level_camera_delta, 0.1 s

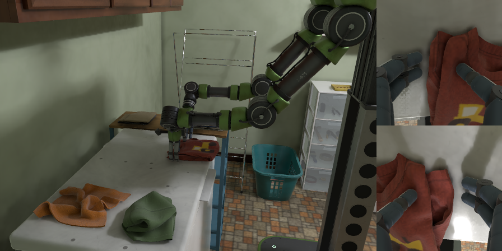R 1 620 1448, -4 98 -17, 23 17 96, 60, tips 0 -39 145, 12 38 147, -12 38 146. L -43 621 1262, 4 99 17, 16 -17 97, 46, tips 0 32 145, 12 -31 147, -12 -31 146. Base. Camera 1496, 1 36 93, 100 -2 0

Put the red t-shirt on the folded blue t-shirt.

R500501500t500500500i500499501m500500500 L500501500500500500499i500500500m500500500 B500500500
